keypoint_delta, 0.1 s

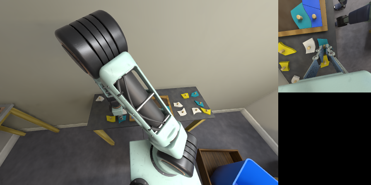R -139 687 308, 0 100 -1, 19 -1 -98, 11. Base. Camera 741, 0 78 62, 100 0 0

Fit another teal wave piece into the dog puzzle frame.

R515470503500500495500500505 B500500500
